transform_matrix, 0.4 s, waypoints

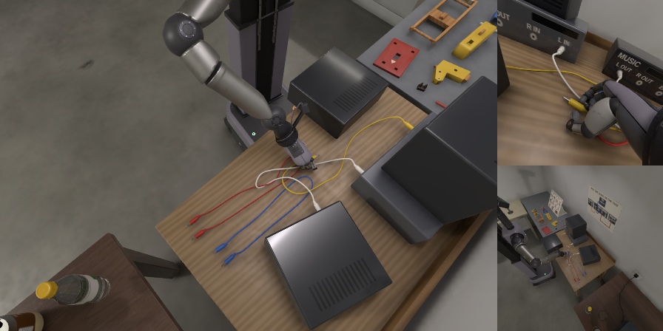R 495 -227 778, 9 43 -90, 98 -18 2, 9, tips 15 24 90, 14 55 92, 6 37 62, -9 34 55. Base. Camera 697 -574 1560, -34 21 -92, 55 83 -2
matrix: 0.149 0.984 0.094 0.495 0.885 -0.175 0.431 -0.227 0.440 0.019 -0.898 0.778; gripper: 0.009; thumb: 0.015 0.024 0.090; index: 0.014 0.055 0.092; middle: 0.006 0.037 0.062; ring: -0.009 0.034 0.055
base: 0.000 0.000 0.000

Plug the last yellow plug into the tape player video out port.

matrix: 0.149 0.984 0.093 0.495 0.885 -0.175 0.431 -0.228 0.440 0.018 -0.898 0.777; gripper: 0.001; thumb: 0.015 0.028 0.090; index: 0.015 0.047 0.092
base: 0.000 0.000 0.001
